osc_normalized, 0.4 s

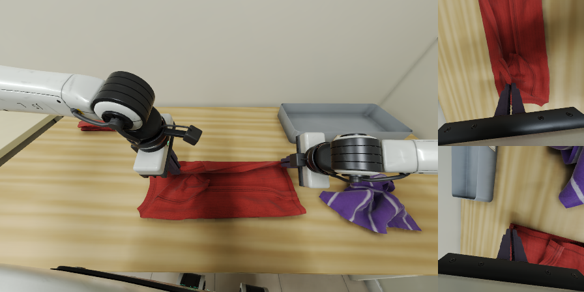R 493 -166 48, 57 9 -81, -81 -11 -58, 5. L 382 175 95, 26 3 -97, -96 -14 -26, 5. Base. Head 9 46. Camera 150 12 450, 69 10 -72, 15 -99 0

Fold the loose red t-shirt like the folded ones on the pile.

[-0.050, -0.013, -0.041, 0.005, -0.116, 0.001, 0.91, -0.138, -0.025, -0.120, 0.000, 0.000, 0.000, 0.90, 0.000, 0.000, 0.000, 0.000, 0.000]
